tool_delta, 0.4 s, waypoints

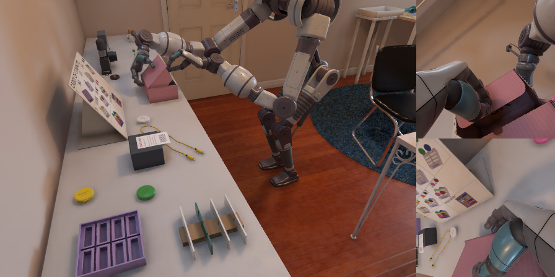R -337 515 1373, 55 24 -80, -66 72 -24, 87, tips 21 5 153, 30 111 154, 6 112 155. L -214 497 1407, -84 45 -31, 42 90 15, 0, tips 21 -51 153, 30 -65 154, 6 -64 154. Base. Camera 1448, -1 56 83, 100 2 0

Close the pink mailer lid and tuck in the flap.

R499500501499499499498t500500500i500500500m499496500 L500492501499500500506t501506501i500492501m500493501 B500500500
